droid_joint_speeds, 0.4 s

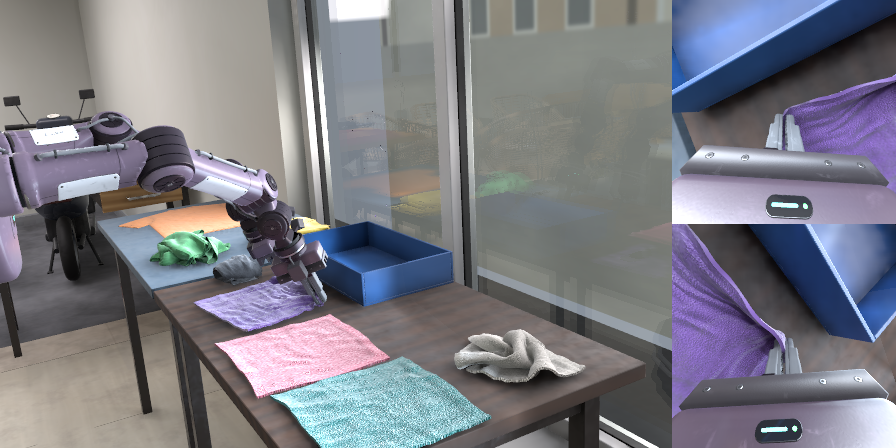R joints 94 3 -126 52 -48 5 -88, 706 -69 26, 41 0 -91, 75 -57 33, 3. L joints 95 12 -125 57 -47 3 -67, 706 123 25, 40 0 -91, -46 -86 -20, 4. Torso joints 687. Base. Camera 143 -1349 544, 42 87 -25, 89 -45 -8

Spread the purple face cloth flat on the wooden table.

[0.00, 0.00, 0.00, 0.00, 0.00, 0.00, 0.00, 1.00, -0.01, -0.01, 0.00, -0.02, 0.00, 0.01, -0.01, 1.00, 0.000, 0.000, 0.000, 0.000]
